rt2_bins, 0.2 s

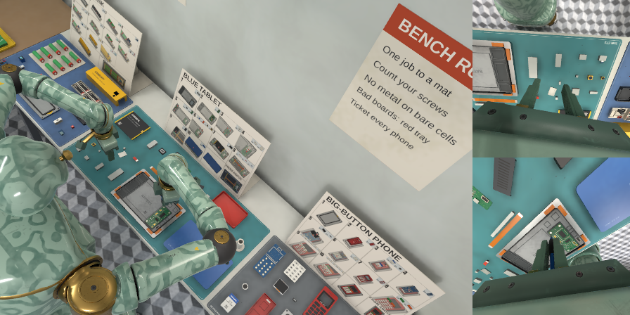R 434 -62 73, -10 5 -99, -48 -88 0, 11. L 406 210 85, 0 0 -100, 18 98 0, 43. Base. Camera 57 -499 1282, 48 27 -84, 68 -72 15

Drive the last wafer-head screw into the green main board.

0 129 129 128 130 133 213 255 128 128 128 128 128 128 155 128 128 128
